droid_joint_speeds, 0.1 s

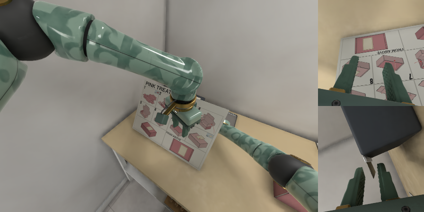R joints 57 26 -66 47 16 25 -51, 732 -184 857, 85 53 -9, -16 10 -98, 22. L joints 127 1 -114 97 136 -73 49, 423 -58 1015, 5 -8 -100, 82 57 0, 40. Torso joints 304. Base. Head 3 41. Camera 164 4 1347, 75 4 -66, 5 -100 0

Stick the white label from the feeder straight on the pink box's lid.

[0.01, 0.02, -0.03, 0.00, -0.01, 0.02, 0.02, 1.00, 0.00, 0.00, 0.00, 0.00, 0.00, 0.00, 0.00, 0.64, 0.000, 0.000, 0.000, 0.00, 0.00, 0.00]
